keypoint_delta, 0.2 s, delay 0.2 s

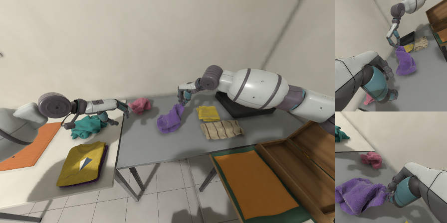R 99 434 571, -6 100 8, -59 -9 80, 0, tips 22 48 153, 32 66 155, 7 64 154. L -246 421 409, 24 95 21, -73 31 -61, 40, tips 21 -28 153, 30 -88 155, 6 -88 154. Base. Head -10 42. Camera 1415, 0 67 74, 100 0 0

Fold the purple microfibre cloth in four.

R486451490495500505493499503t503536483i496477489m500489494 L500500500496501497503499503t500500500i500501500m500500501 B500500500 E500500
